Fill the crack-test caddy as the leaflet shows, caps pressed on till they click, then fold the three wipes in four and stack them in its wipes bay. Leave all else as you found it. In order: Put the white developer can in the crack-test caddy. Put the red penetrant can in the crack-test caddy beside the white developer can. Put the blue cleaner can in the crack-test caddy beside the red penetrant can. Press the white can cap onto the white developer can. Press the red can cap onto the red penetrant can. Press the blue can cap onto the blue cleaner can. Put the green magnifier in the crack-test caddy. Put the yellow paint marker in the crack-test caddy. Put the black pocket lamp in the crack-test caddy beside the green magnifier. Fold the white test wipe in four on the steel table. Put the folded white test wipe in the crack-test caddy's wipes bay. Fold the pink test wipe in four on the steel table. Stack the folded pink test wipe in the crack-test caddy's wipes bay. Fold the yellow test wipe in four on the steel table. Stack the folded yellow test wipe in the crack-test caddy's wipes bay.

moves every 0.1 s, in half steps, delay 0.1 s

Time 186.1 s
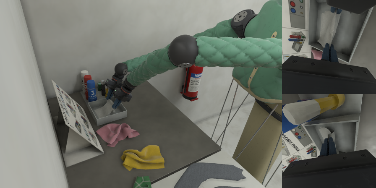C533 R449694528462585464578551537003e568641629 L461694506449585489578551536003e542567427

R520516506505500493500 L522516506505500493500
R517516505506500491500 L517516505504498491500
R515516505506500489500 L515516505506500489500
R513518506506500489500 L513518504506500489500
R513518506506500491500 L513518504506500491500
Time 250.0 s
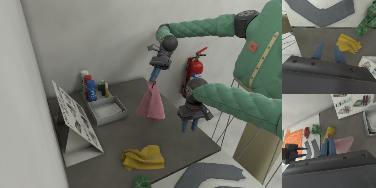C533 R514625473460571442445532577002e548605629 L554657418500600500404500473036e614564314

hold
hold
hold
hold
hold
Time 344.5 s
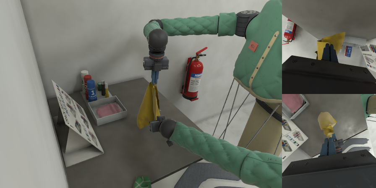C533 R517624466500600500599500514002e526589590 L521679457479553582403500475002e612608322

Le512540508
hold
hold
hold
R502498508500494498500 L504494501496500499500
R500498512499486496500 L510488498493498497500
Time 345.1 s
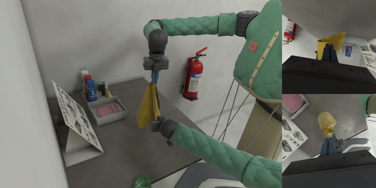C533 R517624466500600500599500515002e526589590 L521678457479553582403500475002e614611322

R498498519499476494500 L513482495491498494500
R498498523498470492500 L517480493486498491500
R497498527498466492500 L517478493486496491500
R497498527498464490500 L518478490486496491500
R498500529498464490500 L521478492486496491500
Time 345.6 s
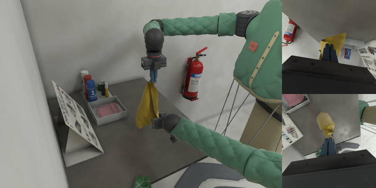C533 R515624471507600500592494539002e528589595 L525674455480562576404504472002e611600320

R502500528500466490500 L521476494484496489500
R502500530500466492500 L524474495484496489500
R504500530498466492500 L524472497484498489500
R506502531496466491500e507506515 L524474499486498491500
R508504531494466489500e506490519 L525474501484496489500
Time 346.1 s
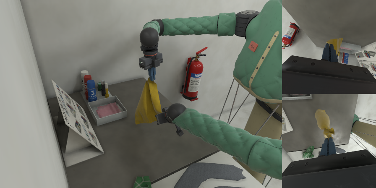C533 R515625478515599502575487565002e530590600 L530668453485573566406509468002e609589319

R508504531493466487500e504476522 L525476503483496487500
R510502531493468487500e506486521 L525472505483496487500
R512502530493468487500e507504517 L528472507484496489500
R512504532493466487500e507512513 L530472506484496489500
R513506534493466487500 L530472506484498489500
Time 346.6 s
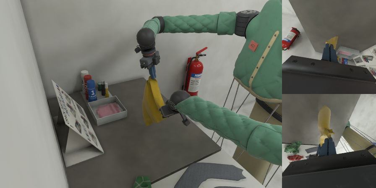C533 R518627485525597503550485585002e532588607 L536662453490583554408513463002e605581320

R515506534494466489500 L530470508483498487500
R516508531494468489500 L527470511483496487500
R516510531493468487500e504496511 L529470511481496487500e466466523
R516508529493468485500e503480514 L529470511482498489500e464466525
R516508529491468485500e504490511 L527470511481500487500e461468528
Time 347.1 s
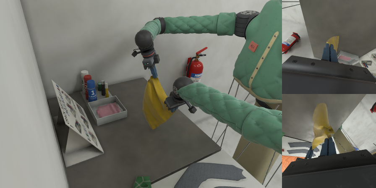C533 R521630493535594506521486597002e535587612 L543655455498591541411517458002e599572324

R518512529489470486500e509514513 L529472513483500485500e459472531
R518512527489470484500e508522511 L527470513483500485500
R520514527489470484500 L527470513481500487500
R519514525489472484500 L527470515481500485500
R521516524489472484500e503502504 L527470515481500485500
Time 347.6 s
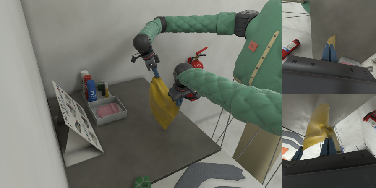C533 R525633500546589508491495600002e538591617 L550648458509596525413520455002e589564331

R521516524489470484500e501490506 L525470515483500485500
R519514523489470484500e501496504 L525470513483500487500
R521514522489472484500e500498502 L527470513483500487500
R516510517491476487500e498492500 L522474510486500489500
R513506514492482491500e495486493 L516480509488500490500
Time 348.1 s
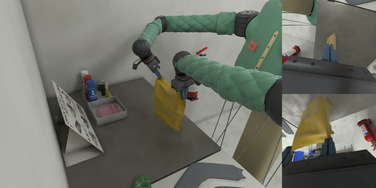C533 R530638507556582513466509594002e539588620 L556641462521597510416523452002e581556340

R507502507
hold
R504498497500500500500
hold
hold
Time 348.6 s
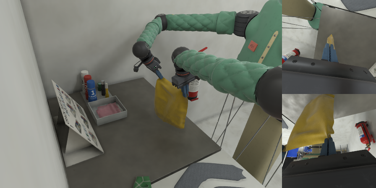C533 R531639508557581514461512591002e539587620 L557639463525597506416524451002e579555342

L504496499
R502498498 L506496499
R503498495 L505496497
hold
L504498497
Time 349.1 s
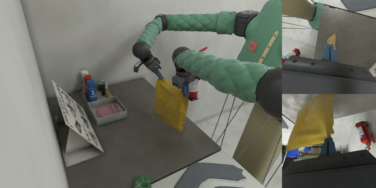C533 R531639508557581514461512591002e539587620 L558639462524597506416524451002e579555342

hold
hold
hold
hold
hold
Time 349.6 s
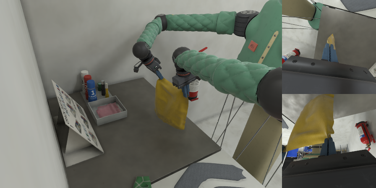C533 R531639508557581514461512591002e539587620 L558639462524597506416524451002e579555342

hold
hold
hold
hold
hold
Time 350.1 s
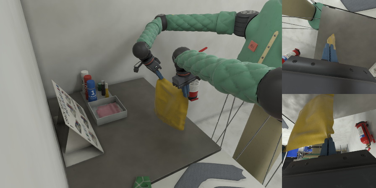C533 R531639508557581514461512591002e539587620 L558639462524597506416524451002e579555342

hold
hold
hold
hold
hold
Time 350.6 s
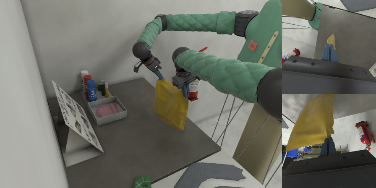C533 R531639508557581514461512591002e539587620 L558639462524597506416524451002e579555342

hold
hold
R504498499 L502500500
R506508501 L506508501
R507520503498498502500 L508520500498500498500
R507534503497498505500 L508536500495500497500
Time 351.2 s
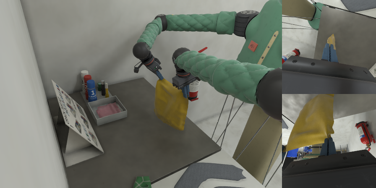C533 R531642508557581514461512591002e539588620 L559641462525597505416524451002e579556342

R504546499497500505500 L504546497495502497500
R491552494499500504500e495524483 L492552491
R476550484499500504500e488522472 L478552484502500498500
R469546476e485524464 L467550476
R464546472498500502500e481524457 L462546473502500498500
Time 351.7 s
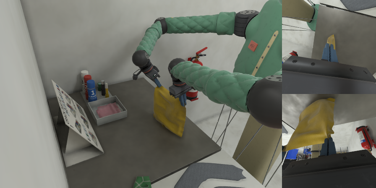C533 R527655506555583512461513591002e538593617 L554655460528596504417526451002e577564343

R460542471498500502500 L460540471502500498500
R456542472499500504500 L455542470e498526500
R453540469499500504500 L451540469e495522503
R451538469 L449540471500500500500
R447540468498500502500 L449542469
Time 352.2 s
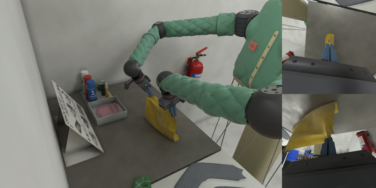C533 R515667498553584511461513591002e534598607 L542667452529596505417528451002e577569343

R447538468497500505500 L449538467
R449538467 L449538467
R449538467499500504500e481518432 L449538467
R451534469499500504500e483516436 L451534469
R453532470e485516436 L451532471499500504500
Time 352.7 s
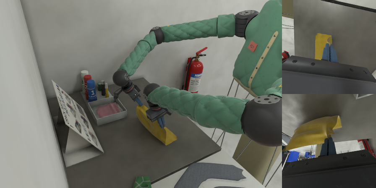C533 R500677489551585510460513591002e530603594 L527677443530595505417528451002e577575344

R453534470497500505500e487522435 L452534473
R453532470e486520429 L454532472
R452532473 L453530470498498502500
R454530472498500502500 L451530471497498505500
R463524477499500504500 L461526477
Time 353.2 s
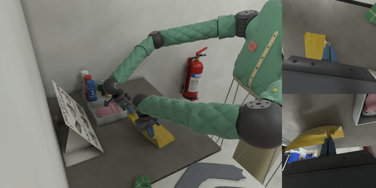C533 R487687481550586509460514591002e528607580 L514687435527596504417525451002e575580346

R475516485 L475516487
R488506492 L489504494
R498500500
L502496502
hold
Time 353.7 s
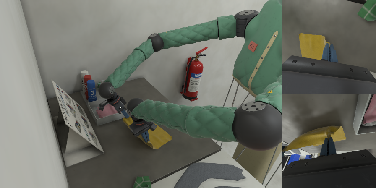C533 R483689479548587509460513591002e527608576 L510689433526596503417524451002e574581347

hold
hold
L500498502
R503498504 L500498502
L501498504
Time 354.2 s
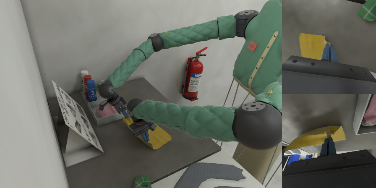C533 R483689479549587509460513591002e527608576 L510689433526596503417524450002e574581347

hold
hold
hold
hold
R503494504497494505500 L507494505497498505500e492498510
R507492507494490509500 L514492509492494512500e493492507
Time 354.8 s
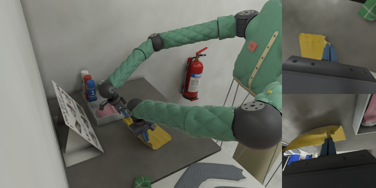C533 R483689480547588509459513590002e527608577 L510689434525597503417523450002e574581347

R511488514493484514500 L522488516487488519500e495486505
R514486520491482518500 L531488522486486523500e495484505
R520490520488482521500 L536490528485486527500e490482510
R527496525486484521500 L538494529483488528500
R536504529484490522500e519504564 L542502535483494526500
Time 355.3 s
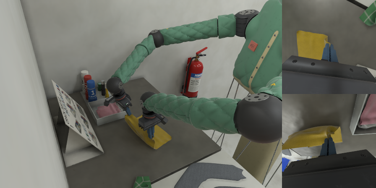C533 R487688484531595506444513582002e530605589 L518688439505600492420499439002e573574347

R541506533484496522500 L542508535482498524500
R542514535483500520500 L543516534482500522500
R541520533485500517500 L545520532482500522500
R540522529487500515500 L541520531483500520500
R538522525489500514500 L536522526485500519500
